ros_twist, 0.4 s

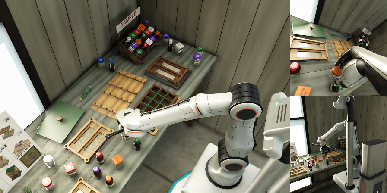R 540 116 109, 0 0 -100, 78 -63 0, 31, tips 21 39 176, 34 92 178, 8 91 178, -14 60 80, -31 59 73. Base. Camera 60 653 1288, 35 -52 -78, -83 -55 -1

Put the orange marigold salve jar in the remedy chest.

twist: {linear: {x: 0.001, y: -0.002, z: 0.030}, angular: {x: 0.00, y: 0.00, z: 0.00}}
gripper: {position: 0.016}
thumb: {thumb_x: 0.000, thumb_y: 0.000, thumb_z: 0.000}
index: {index_x: 0.000, index_y: 0.000, index_z: 0.000}
middle: {middle_x: 0.000, middle_y: 0.000, middle_z: 0.000}
ring: {ring_x: 0.000, ring_y: 0.000, ring_z: 0.000}
little: {little_x: 0.000, little_y: 0.000, little_z: 0.000}
cmd_vel: {linear: {x: 0.000, y: 0.000}, angular: {z: 0.000}}
